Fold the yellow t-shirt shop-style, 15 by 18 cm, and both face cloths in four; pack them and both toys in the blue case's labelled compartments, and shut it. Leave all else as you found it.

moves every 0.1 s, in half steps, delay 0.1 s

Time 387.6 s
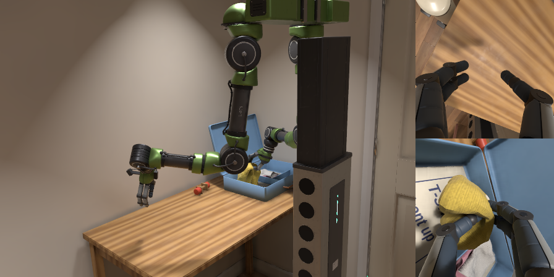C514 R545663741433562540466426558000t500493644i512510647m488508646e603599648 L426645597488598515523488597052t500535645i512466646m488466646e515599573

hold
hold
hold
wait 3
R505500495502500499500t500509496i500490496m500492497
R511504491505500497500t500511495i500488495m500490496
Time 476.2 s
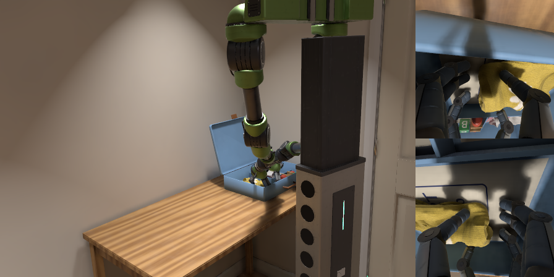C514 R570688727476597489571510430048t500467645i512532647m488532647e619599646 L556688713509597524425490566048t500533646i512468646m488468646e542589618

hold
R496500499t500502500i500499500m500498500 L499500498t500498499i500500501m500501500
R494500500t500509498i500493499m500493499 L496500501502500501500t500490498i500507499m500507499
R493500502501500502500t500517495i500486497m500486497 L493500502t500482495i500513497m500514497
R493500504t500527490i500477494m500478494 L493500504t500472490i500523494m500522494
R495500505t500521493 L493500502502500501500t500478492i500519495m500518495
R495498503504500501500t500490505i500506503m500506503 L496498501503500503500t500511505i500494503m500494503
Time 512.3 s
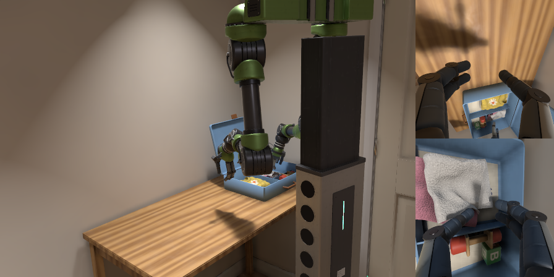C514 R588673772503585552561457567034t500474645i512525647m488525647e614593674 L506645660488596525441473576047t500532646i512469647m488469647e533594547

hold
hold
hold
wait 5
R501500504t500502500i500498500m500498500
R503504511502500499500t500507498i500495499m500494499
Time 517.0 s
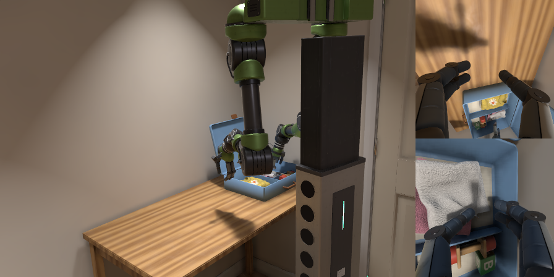C514 R590673778504584554561456566035t500473646i512525647m488526647e613590679 L506645660488596525441473576047t500532646i512469647m488469647e533594547

R492480477495500503500
R494486486
hold
hold
hold
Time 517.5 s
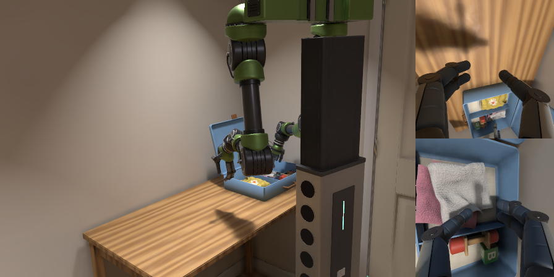C514 R588671775503586552561458567040t500471646i512528647m488528647e614592676 L506645660488596525441473576047t500532646i512469647m488469647e533594547

R496482493501492502500t500498500i500502500m500502500
R489462487502484507500t500496500i500504500m500504500
R481438480506474510500t500496500i500505500m500505500
R471424476506468514500t500497500
R466418474506464514500t500495500i500505500m500505500
R463420475506462514500t500496500
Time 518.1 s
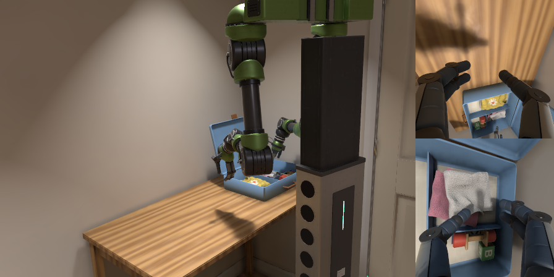C514 R584660772489584553553459575048t500467646i512532647m488532647e615594670 L506645660488596525441473576047t500532646i512469647m488469647e533594547

R461424475510462509500t500495500i500505500m500505500
R457430474516464502500
R454434473519466497500t500496500i500504500m500504500
R451436474522466496500t500496500i500504500m500504500
R449438476522464496500t500496500i500504500m500504500
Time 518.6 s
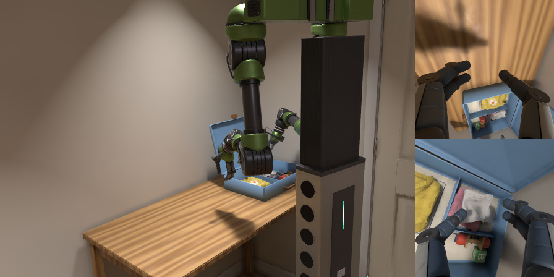C514 R575645767471578556532453582060t500461646i512538647m488538647e615596665 L506645660488596524441473576047t500532646i512469647m488469647e533594547

R449442476522464496500t500496500i500504500m500504500
R446444479522464496500t500496500i500504500m500504500
R445446481522466496500t500496500i500504500m500504500
R443446482522466496500t500497500i500504500m500504500
R442446484524466496500t500496500i500504500m500504500
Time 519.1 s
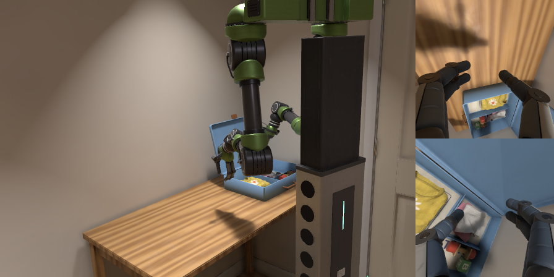C514 R563632762459570559509439579071t500455646i512543647m488544647e613596662 L506645660488596525441473576047t500532646i512469647m488469647e533594547

R442446486524464496500
R441446490522464496500t500496500i500504500m500504500
R439444494521466491500
R435442497520470487500t500497500i500504500m500504500
R427436501521474483500
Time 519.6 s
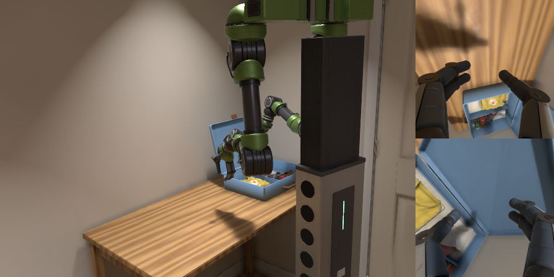C514 R550621760447562557487427567081t500450646i512548647m488548647e610595664 L506645660488596525441473576047t500532646i512469647m488469647e533594547

R420434505520476481500t500497500i500503500m500503500
R416438512520476481500
R416446520520476481500t500497500i500503500m500503500
R421460532516478480500m500502500
R428474544510482480500
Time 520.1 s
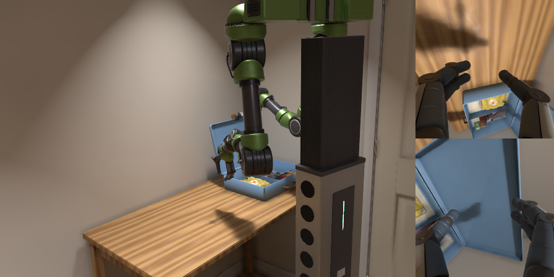C514 R532608763445561556465421551088t500447646i512552647m488552647e599590673 L506645660488596525441473576047t500532646i512469647m488469647e533594547

R431488554499488481500
R432496558492494483500
R442500553489498487500
R456502540491500489500
R478502521493500494500
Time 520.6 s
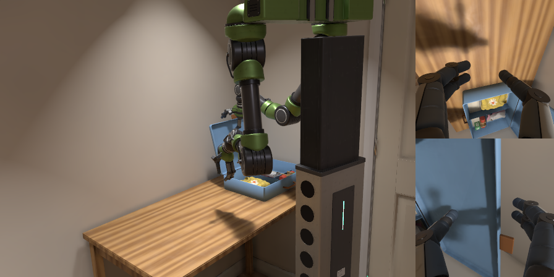C514 R517607774449569551451428549090t500446646i512553647m488553647e585578688 L506645660488596525441473576047t500532646i512469647m488469647e533594546

R492500506497500497500
hold
hold
hold
hold
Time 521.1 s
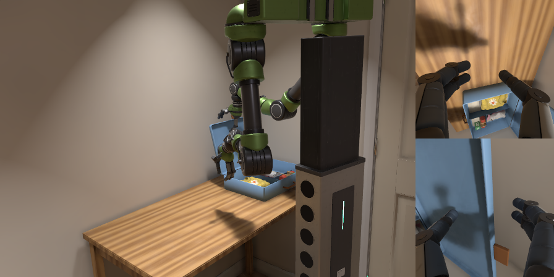C514 R515607776451572549450430551090t500446646i512553647m488553647e584576690 L506645660488596525441473576047t500532646i512469647m488469647e533594546

hold
R502500501
hold
hold
hold
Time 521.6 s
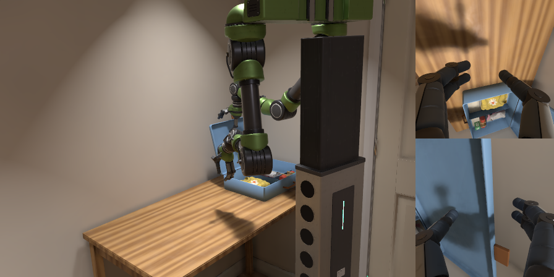C514 R515607776451572549450430551090t500446646i512553647m488553647e584575690 L506645660488596525441473576047t500532646i512469647m488469647e533594546

R501514498
R503532497499500498500
R504548493495500495500
R509550490
R512536487t500503500i500498500m500497500
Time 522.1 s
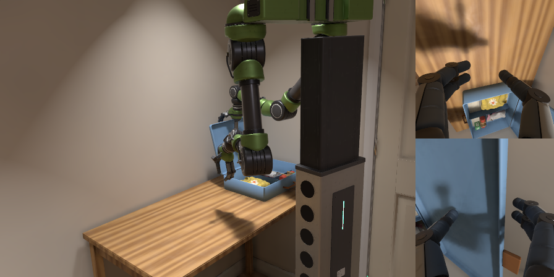C514 R516614776452574548448432552090t500446646i512553647m488553647e584576689 L506645660488596525441473576047t500532646i512469647m488469647e533594546

R520520481501500502500
R526500472506500508500t500502500i500499500m500498500
R537490463511500511500t500506500i500495500m500495500
R543484456513500512500t500500499i500500499m500499500
R546484454513500512500t500503500i500497500m500497500
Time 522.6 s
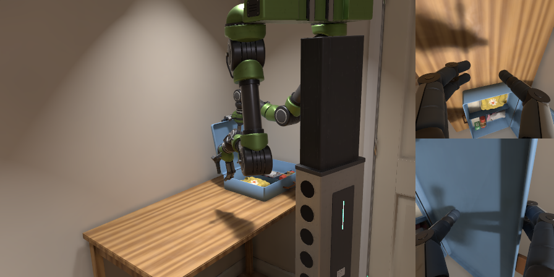C514 R521615770449569552452427549082t500451646i512550647m488550647e591584681 L506645660488596525441473576047t500532646i512469647m488469647e533594546

R544484454513500512500t500505500i500496500m500495500
R543486458511500511500
R541488457509500511500t500508500i500494500m500494500
R541490457508500508500t500508499i500493500m500492500
R541494457506500508500t500510499i500491500m500490500
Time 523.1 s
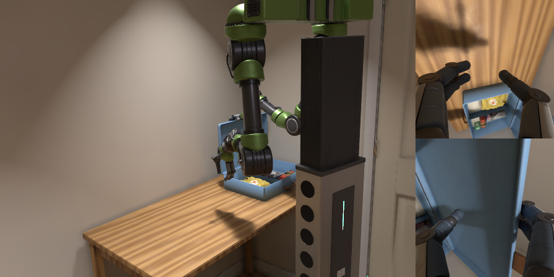C514 R530612761444560557458420543068t500459645i512544647m488544647e600592669 L506645660488596525441473576047t500532646i512469647m488469647e533594546

R543496458507500506500t500506500
R543496458t500506500i500494500m500493500
R541498457503500503500t500501500i500498500m500497500
R541498457503500503500t500509499i500490499m500490499
R541502457t500507499i500492499m500492499
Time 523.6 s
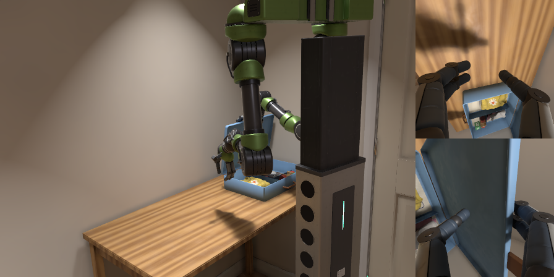C514 R539612752442556559461417540051t500467645i512536646m488534646e608596659 L506645660488596525441473576047t500532646i512469647m488469647e533594547

R540506459503500503500t500502501i500498500m500498500
R540510459t500501501i500496501m500497501
R540514459i500496501
R540516459t500500501m500496500
R538518461t500501500i500499500m500499500
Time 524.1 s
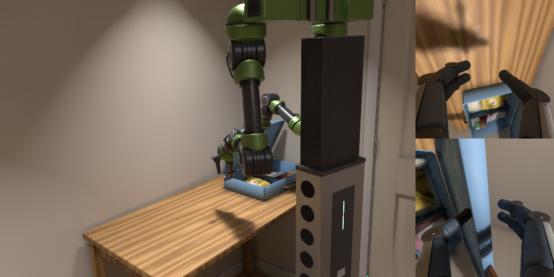C514 R548614744441555559462416539040t500471646i512528647m488528647e616599648 L506645660488596525441473576047t500532646i512469647m488469647e533594547

R538520461t500505499i500498499m500498499
R537522463t500507498i500498499m500497499
R537526463t500507498i500496499m500496499
R535526462t500506499m500496500
R535528462t500505499i500496500m500496500
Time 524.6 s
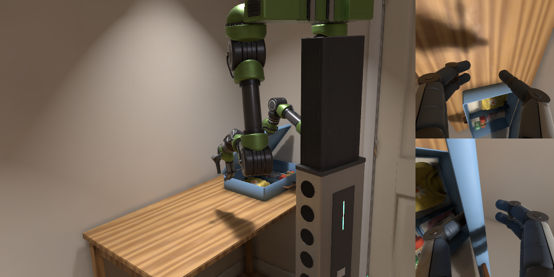C514 R556620736441555559462416539031t500476644i512525646m488524646e622599637 L506645660488596525441473576047t500532646i512469647m488469647e533594547

R535528464t500506499i500496499m500496499
R532530465498500499500t500497501i500500501m500501501
R526526472t500496502
R520520479t500495502
R511512489t500497501
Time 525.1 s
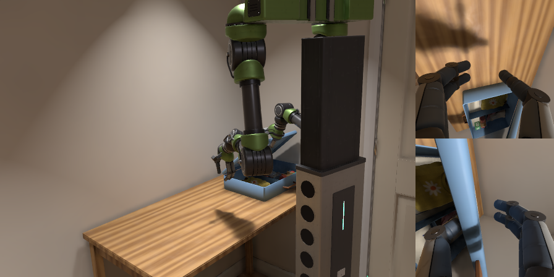C514 R562625729441555559461417540032t500474646i512524647m488523647e626598629 L506645660488596525441473576047t500532646i512469647m488469647e533594547

hold
R501500498
Rt500501500
Rt500502500
R501500498t500503499
R506506493501500498500
R512516487t500504499i500499500
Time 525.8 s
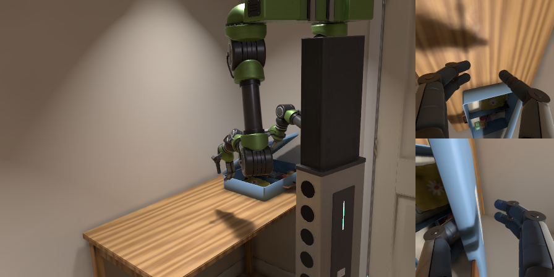C514 R563626729441555559461417540033t500473646i512524647m488523647e627598627 L506645660488596525441473576047t500532646i512469647m488469647e533594547

R520526479499500498500
R526534474
R529540471t500503499
R529544471499500498500
R526544472497500497500
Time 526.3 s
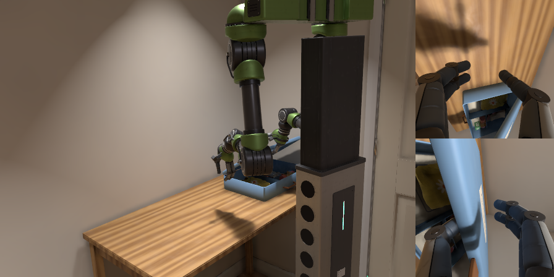C514 R567633724442557558460417540030t500476645i512523647m488523647e630597621 L506645660488596525441473576047t500532646i512469647m488469647e533594547

R526544472497500497500
R524546473497500497500
R523550475495500496500t500501500i500501500m500501500
R520548479t500500501
R520550479497500497500t500499500
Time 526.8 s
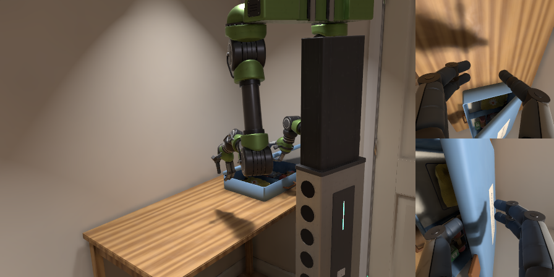C514 R572644719443559557459419542030t500476645i512523647m488523647e631596616 L506645660488596525441473576047t500532646i512469647m488469647e533594547

R520550479t500499500i500501500
R518552480499500498500t500499500i500501500m500501500
R517552482499500498500t500499500
R515554483497500497500t500499500i500501500m500501500
R514554485
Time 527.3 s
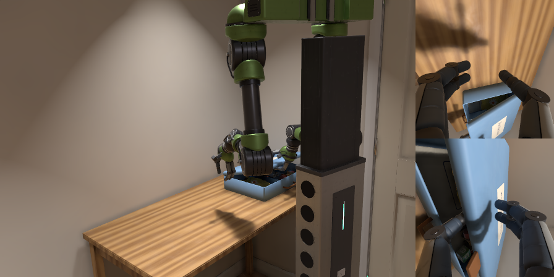C514 R576655715444561556457421543034t500474646i512525647m488525647e632595612 L506645660488596525441473576047t500532646i512469647m488469647e533594547

R514552487497500497500
R512544487
R511532489
R509518488t500501499
R509506490
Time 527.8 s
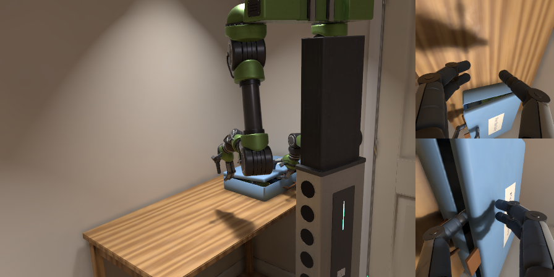C514 R578665713445562555456422544035t500473646i512525647m488525647e631594612 L506645660488596525441473576047t500532646i512469647m488469647e533594547

R509502488
R511500489
R514500487
R514500487
R512502487t500502500
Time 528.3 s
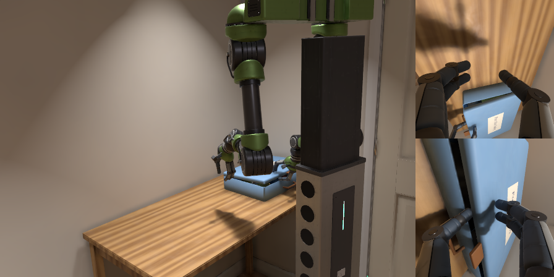C514 R581666710445563555456422545035t500473645i512525647m488525647e631594609 L506645660488596525441473576047t500532646i512469647m488469647e533594547

R512502487
R512502487
R512504487t500500501
R511504489t500499500
R508504492t500499500
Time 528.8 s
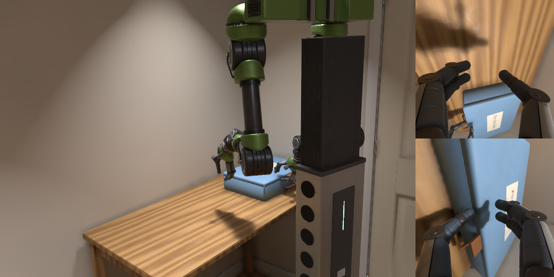C514 R583666708445563555456422545034t500474646i512525647m488525647e631593606 L506645660488596525441473576047t500532646i512469647m488469647e533594547

hold
hold
hold
R500502500
R498506501
R497510503
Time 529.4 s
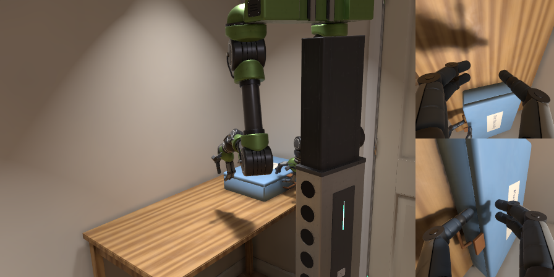C514 R584667707445563555456422545035t500473645i512525647m488525647e631592606 L506645660488596525441473576047t500532646i512469647m488469647e533594547

R495512505
R497514503
R498516501
R500516500
R500516500
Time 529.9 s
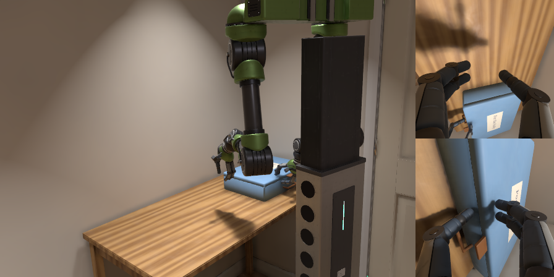C514 R583670708445563555456422545035t500473645i512525647m488525647e631593608 L506645660488596525441473576047t500532646i512469647m488469647e533594547

R500514500
R500510500
hold
hold
hold
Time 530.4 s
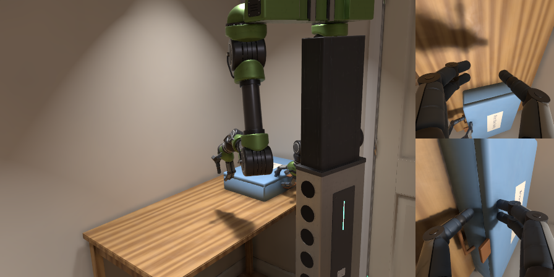C514 R583672708444562555456422544037t500473645i512527647m488527647e631593608 L506644659488596525441473576047t500532646i512469647m488469647e533594547

R501498498t500499500i500499500m500499500 L498498499t500502500i500498500m500498500
R502490499t500497500i500501499m500501499 L499496498t500504500i500496500m500496500
R503480497i500502499m500502499 L497492495i500496500m500496500
R505470495t500496500i500504500m500504500 L498490493t500503500
R506464493t500497500 L498488491t500504500i500496500m500496500
R506464493t500496500i500504500m500504500 L499488489t500504500i500496500m500496500
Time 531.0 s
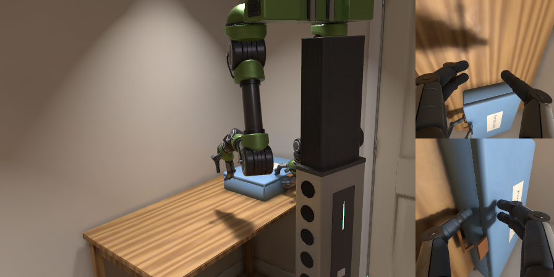C514 R583669707445563555456422545043t500470645i512529646m488529646e631593606 L506643659488596525441473576054t500536646i512465647m488465647e533594546

R504464495t500495500i500505500m500504500 L498488491t500505500i500494500m500495500
R501464496501500502500i500504500m500504500 L498488491i500496500
R497464495t500494500i500506500m500506500 L498488493t500505500i500495500m500495500
R496464493501500504500t500496500i500504500m500504500 L498488493
R494464490t500493500i500507500m500507500 L498490491t500506500i500494500m500494500
